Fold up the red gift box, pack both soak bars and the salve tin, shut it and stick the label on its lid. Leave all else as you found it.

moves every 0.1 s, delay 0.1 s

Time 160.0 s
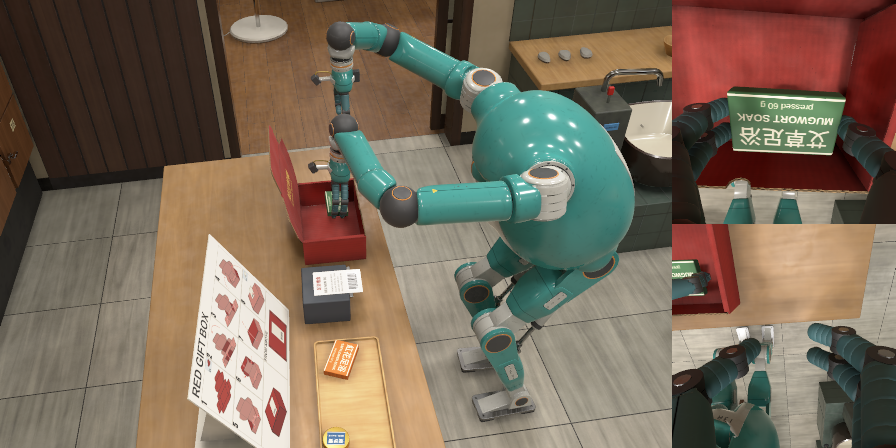C540 R493742654500600500488500599039t500471645i512528647m488527647e525717712 L485786608488599499490500599086t500552645i512450646m488450646e522735541

L500524500t500493500i500506500m500506500
L500514500t500498500i500502500m500502500
Lt500501500i500499500m500499500
Lt500502500i500498500m500498500
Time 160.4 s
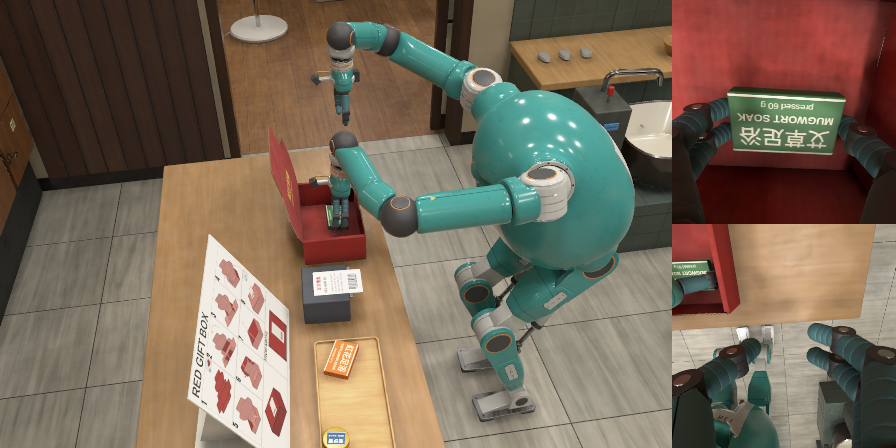C540 R493742654500600500488500599039t500471645i512528647m488527647e525717712 L485797608488599499490500600086t500553645i512450646m488450646e522741540

Lt500503500i500496500m500496500
Lt500504500i500495500m500495500
Lt500504500i500495500m500495500
hold
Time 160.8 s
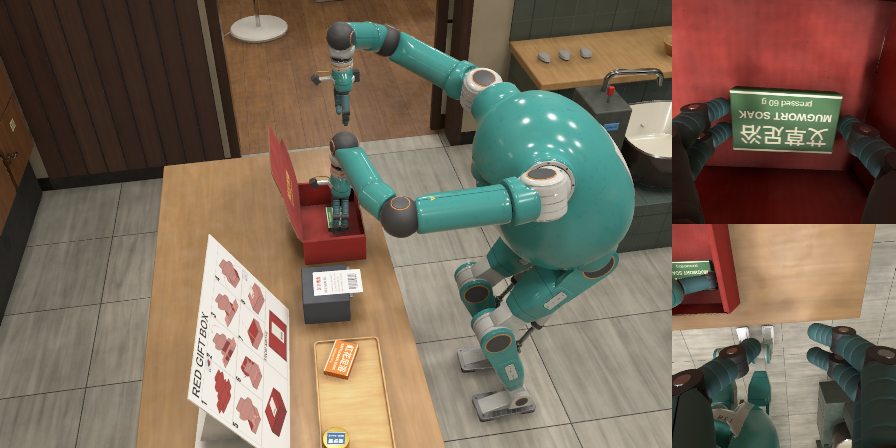C540 R493742654500600500488500599039t500471645i512528647m488527647e525717712 L485796608488599499490499600093t500556645i512446646m488446646e522741540

Lt500501500
hold
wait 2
L500481500
L500461499
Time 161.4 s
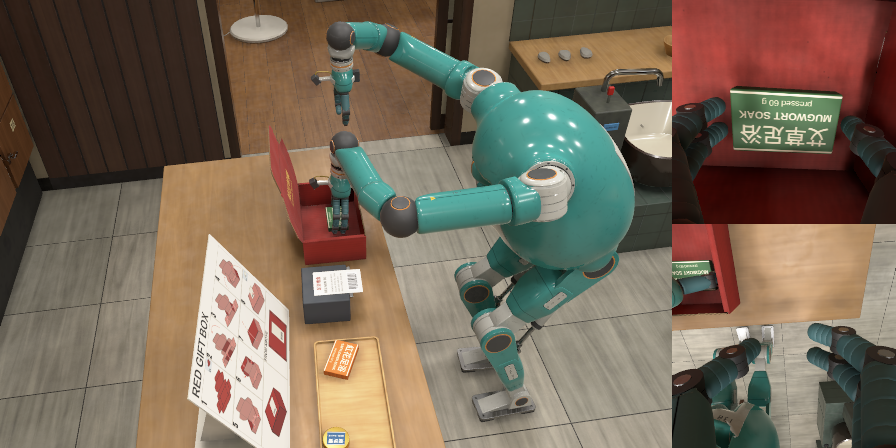C540 R493742654500600500488500599039t500471645i512528647m488527647e525717712 L485796608488599499490499600098t500558645i512443646m488443646e522741540

L500450496499499500500
L501452489499497500500t500498500i500501500m500501500
L500463472500492499500
L500476455501488499500
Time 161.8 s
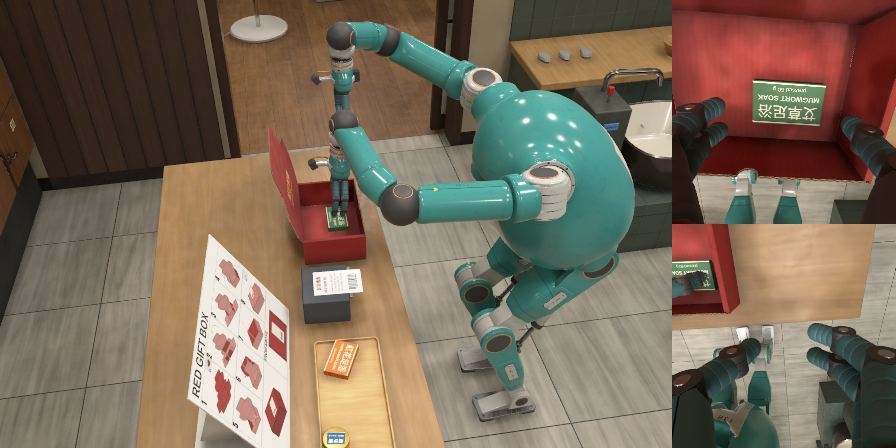C540 R493742654500600500488500599039t500471645i512528647m488527647e525717712 L485778606488599499488500599098t500558645i512443646m488443646e522731539

L499487445501485499500t500495501i500503501m500504501
L499493442501484498500t500497500i500503500m500503500
L499495442501484498500t500498500m500503500
L500495442501484498500i500502500m500502500
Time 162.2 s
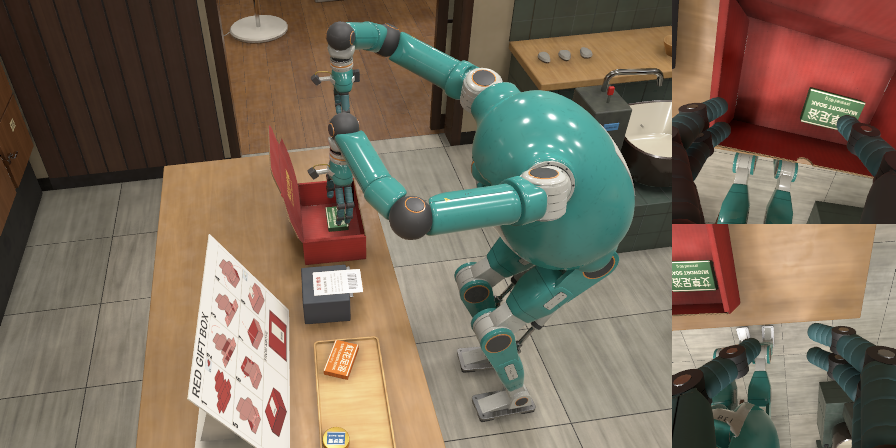C540 R493742654500600500488500599039t500471645i512528647m488527647e525717712 L486770584490599498468499595091t500554646i512446647m488446647e527728521

L500495442501484498500t500499500m500502500
L499495442501485498500t500495500i500505500m500505500
L499495442501484498500t500501500i500501500m500501500
L499496443501484498500t500497500i500504500m500504500
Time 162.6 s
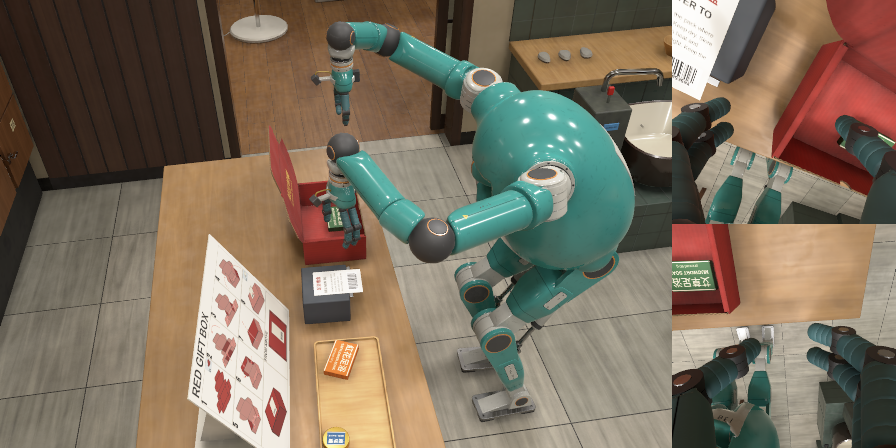C540 R493742654500600500488500599039t500471645i512528647m488527647e525717712 L486768559493600498446498584087t500553646i512448647m488449646e536728503

L499498442500484498500t500499500i500501500m500501500
L498500442500484499500i500502500m500503500
L498502442501484499500t500498500m500501500
L498505442501484498500i500502500m500503500e523495478
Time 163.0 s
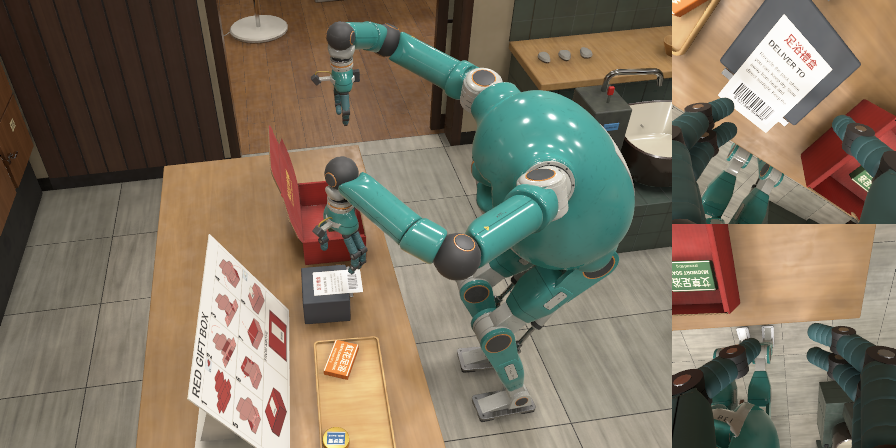C540 R493742654500600500488500599039t500471645i512528647m488527647e525717712 L487767534495600498428498569083t500551646i512450647m488451646e547727491

L497507442501484498500t500494500i500505500m500505500e521496482
L496508443501485499500t500501500i500501500m500501500
L496509443501485499500t500497500i500503500m500503500
L497509445500485499500t500499500m500501500
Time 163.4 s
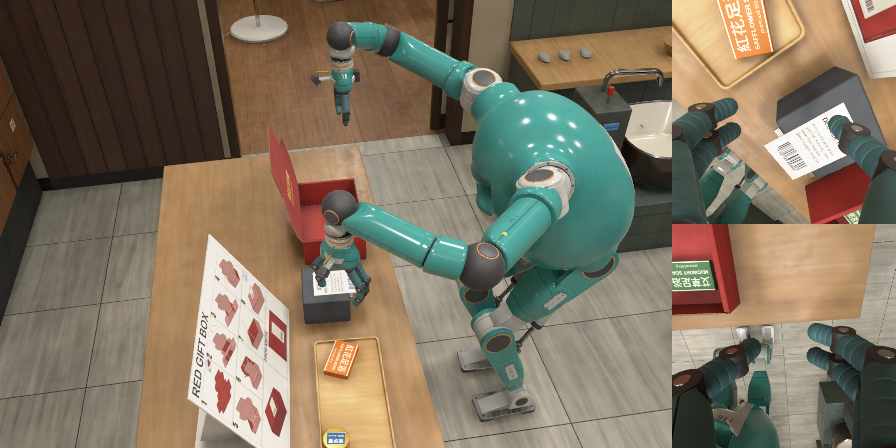C540 R493742654500600500488500599039t500471645i512528647m488527647e525717712 L487770509498600499413499550076t500547646i512454647m488455646e556726483

L498509452500487499500i500502500m500503500
L498507463500489499500t500495500i500505500m500505500
L498504479t500499500i500501500m500499500
Li500499500m500498500
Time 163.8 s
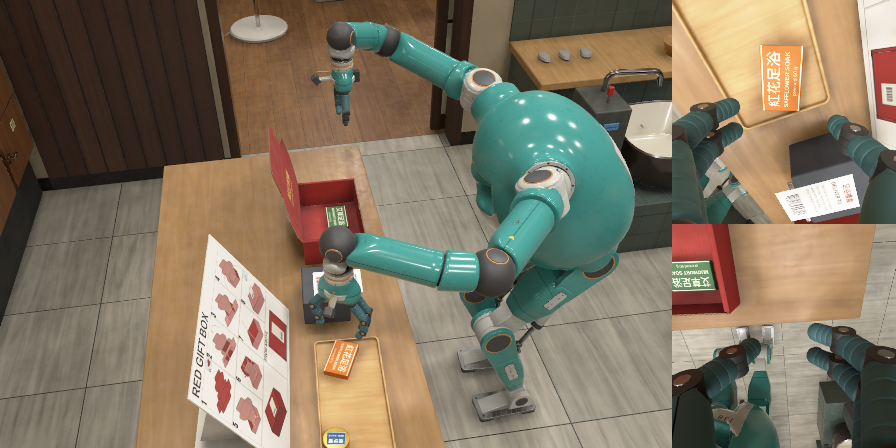C540 R493742654500600500488500599039t500471645i512528647m488527647e525717712 L487774488500600500405500532072t500546646i512456647m488457646e560727480

Li500498500
hold
L500503501
L501518505
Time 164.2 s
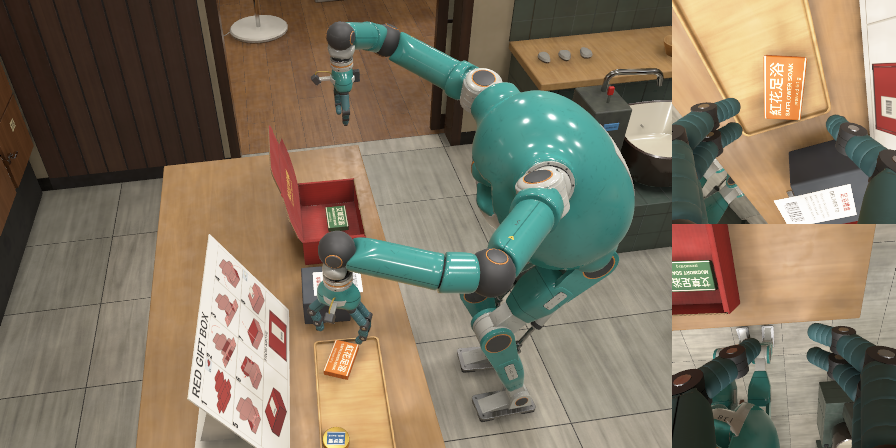C540 R493742654500600500488500599039t500471645i512528647m488527647e525717712 L487774486500600500405500531073t500545646i512455647m488455646e560727480

L503535508
L503541508
L501539506
L500533503
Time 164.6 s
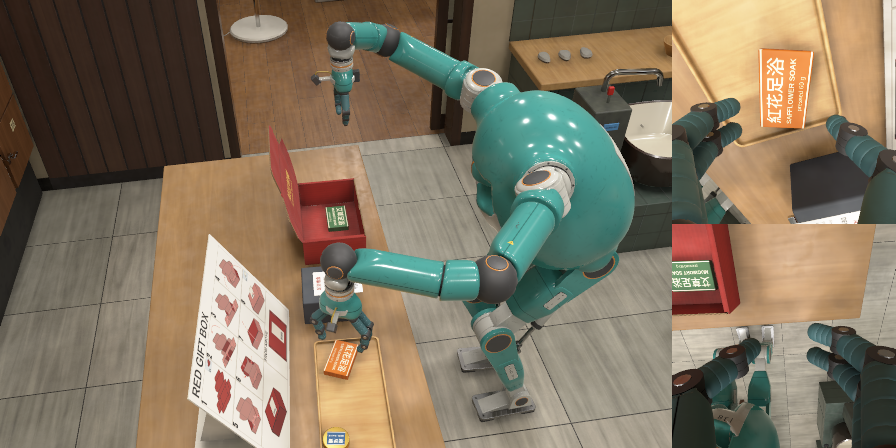C540 R493742654500600500488500599039t500471645i512528647m488527647e525717712 L487786489500600500405500531073t500545646i512455647m488455646e561732479

L500526501
L501515500
hold
L500501500
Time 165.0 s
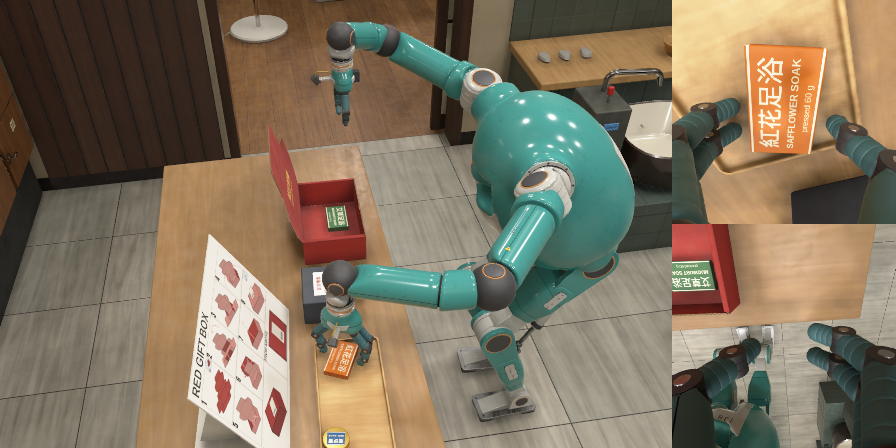C540 R493742654500600500488500599039t500471645i512528647m488527647e525717712 L487797490500600500405500531073t500545646i512455647m488455646e561736479

Lt500496500i500504500m500504500
Lt500495500i500505500m500505500
Lm500505500
Lt500495500i500505500m500505500
Lt500495500i500505500m500505500
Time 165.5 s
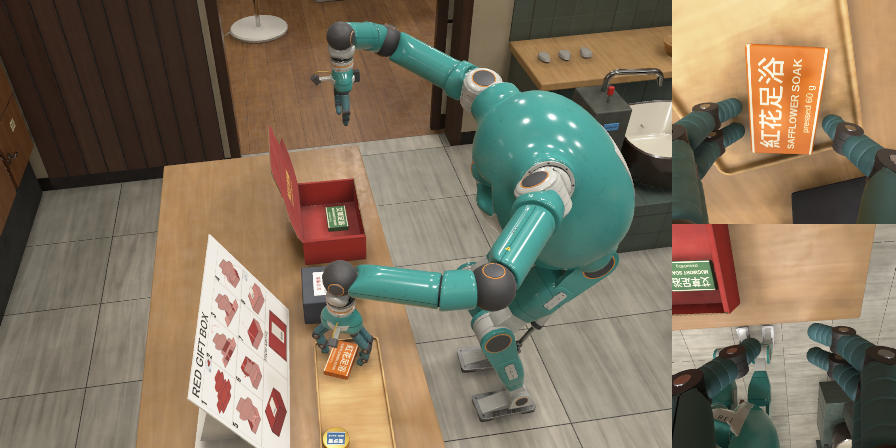C540 R493742654500600500488500599039t500471645i512528647m488527647e525717712 L488797490500600499405501531066t500541646i512458646m488458646e561736479

Lt500495500i500505500m500505500
Lt500495500i500505500m500505500
Lt500495500i500505500m500505500
Lt500495500i500505500m500505500
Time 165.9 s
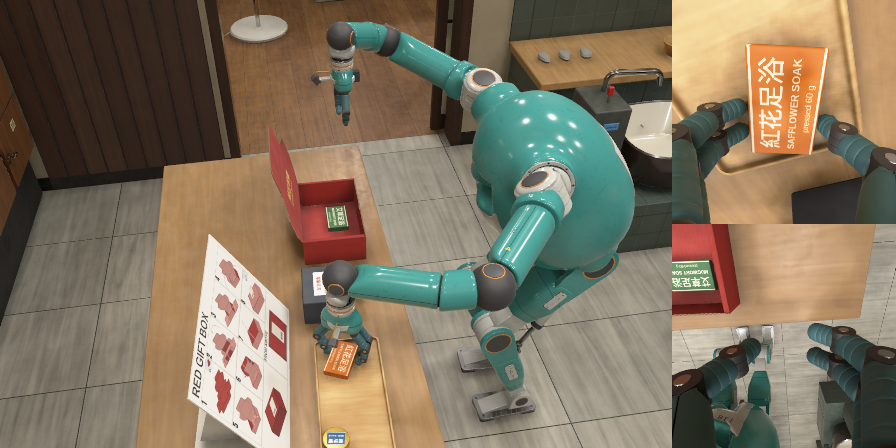C540 R493742654500600500488500599039t500471645i512528647m488527647e525717712 L488797490500600499405501531057t500536646i512461646m488462646e561736479

Lt500499500i500505500m500500501
Li500501500
Lt500495499i500502500m500503500
Lt500491498i500504499m500506499
Lt500489498i500506499m500508499
L500499500t500491498i500507499
L500488500m500509499
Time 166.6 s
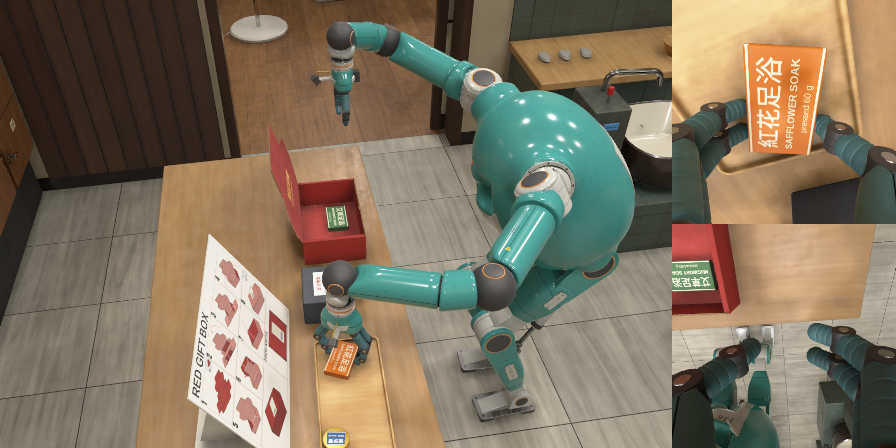C540 R493742654500600500488500599039t500471645i512528647m488527647e525717712 L488797490500600500405501531052t500533645i512464646m488463646e561736479

L500475500
L500465500t500491498m500508499
L500462500
L500467500
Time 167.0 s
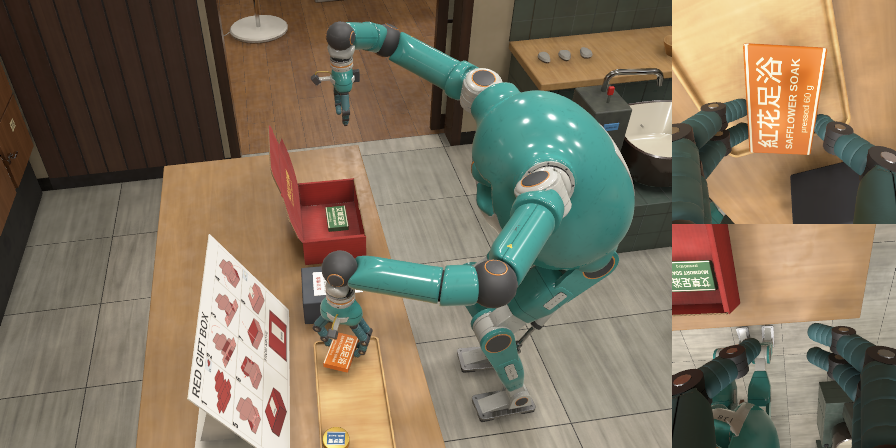C540 R493742654500600500488500599039t500471645i512528647m488527647e525717712 L487788490500600500405500531052t500533645i512464646m488464646e561733479

L500475500
L500487500
L500495500
hold
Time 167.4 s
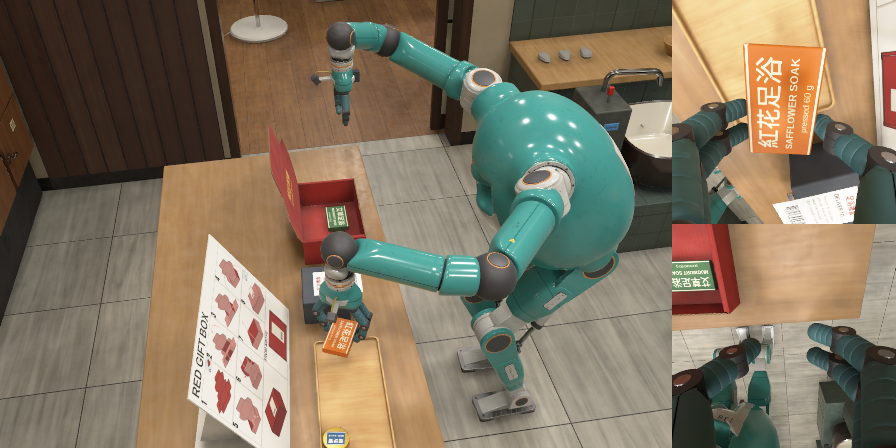C540 R493742654500600500488500599039t500471645i512528647m488527647e525717712 L487777490500600500405500531052t500533645i512464646m488464646e561729480

hold
L500498522500497500500
L500496545500494500500e492497506
L500494558500493500500
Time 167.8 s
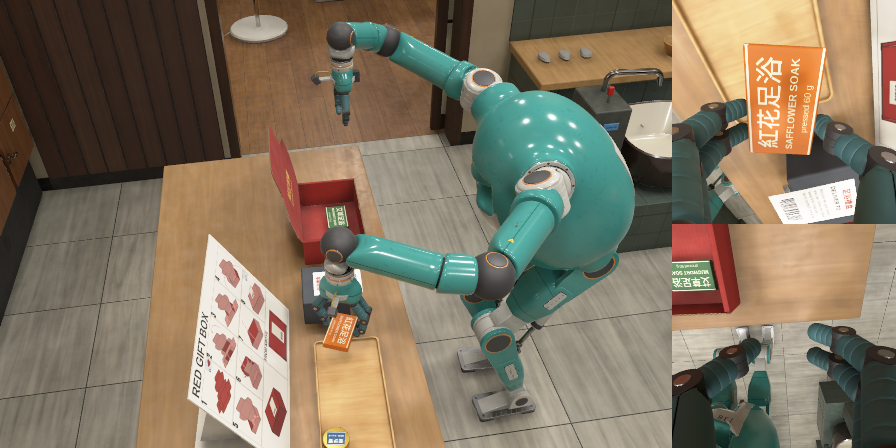C540 R493742653500600500488500599039t500471645i512528647m488527647e525717712 L487777496500600500404500528052t500533645i512464646m488464646e560729480

L500493561500493500500
L500494562500493500500
L500494561501492499500
L500493561501492499500
